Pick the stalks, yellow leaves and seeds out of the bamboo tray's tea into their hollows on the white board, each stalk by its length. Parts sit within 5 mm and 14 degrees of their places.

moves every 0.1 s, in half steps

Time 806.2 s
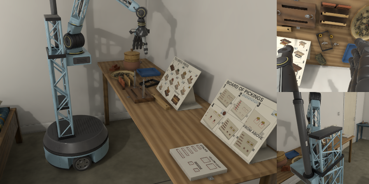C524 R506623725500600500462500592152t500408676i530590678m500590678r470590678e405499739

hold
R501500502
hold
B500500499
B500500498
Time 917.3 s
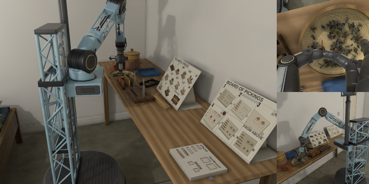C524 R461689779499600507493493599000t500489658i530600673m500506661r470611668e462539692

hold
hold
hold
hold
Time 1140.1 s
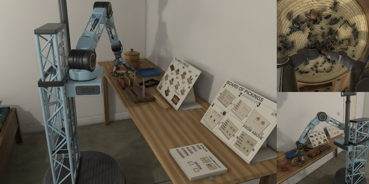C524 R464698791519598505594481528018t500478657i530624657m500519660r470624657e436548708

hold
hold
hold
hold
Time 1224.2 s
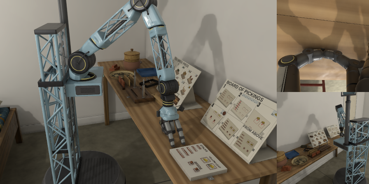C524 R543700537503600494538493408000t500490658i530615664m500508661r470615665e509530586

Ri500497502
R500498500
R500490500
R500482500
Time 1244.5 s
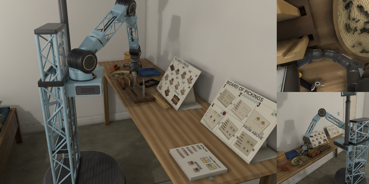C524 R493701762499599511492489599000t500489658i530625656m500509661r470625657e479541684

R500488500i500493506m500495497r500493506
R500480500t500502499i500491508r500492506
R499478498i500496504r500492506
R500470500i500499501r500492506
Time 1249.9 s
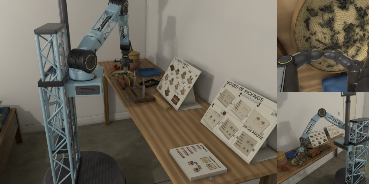C524 R472694780499599514493486599005t500485657i530618663m500513660r470619662e466541693

Rt500495501i500509492r500509493
hold
hold
hold
hold
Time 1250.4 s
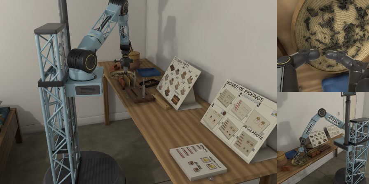C524 R472694780499599514493486599012t500481658i530624657m500516660r470623658e466541693

R500482500t500498500m500503500
R498462501t500495500m500506500
R499438502t500491500m500509500
R497426503t500489500m500510500
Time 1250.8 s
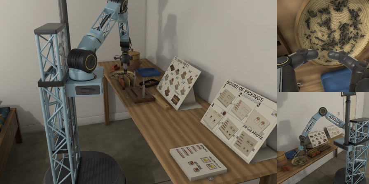C524 R472685781499599514493486599024t500475658i530624657m500523660r470623658e465537690

R494414508494500500500t500488501m500511500
R489406511489500499500
R484406517487500499500
R482412517485500500500t500498500
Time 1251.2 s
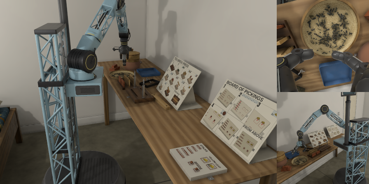C524 R469667783499600508493492599043t500466659i530624656m500532660r470623658e460530685

R484424517487500499500t500499499
R485436514489500499500
R491450511491500498500
R492462508
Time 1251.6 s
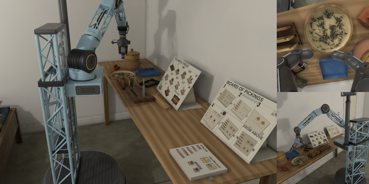C524 R467654786500600501492499600044t500465658i530624656m500532660r470623658e457528685

R495480504
R498492501498500501500
hold
hold
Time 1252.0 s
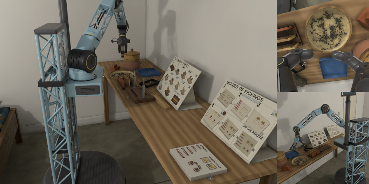C524 R466652786500600500492500600044t500465658i530624656m500532660r470623658e456528685

hold
hold
hold
hold
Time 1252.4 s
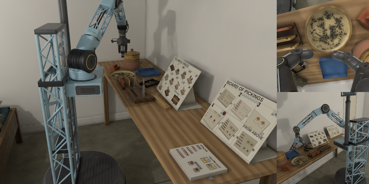C524 R466652786500600500492500600044t500465658i530624656m500532660r470623658e456528686

hold
hold
hold
hold
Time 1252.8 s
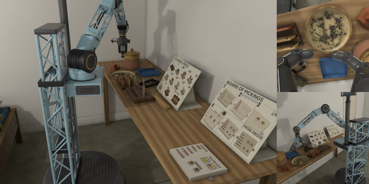C524 R466652786500600500492500600044t500465658i530624656m500532660r470623658e456528686

done
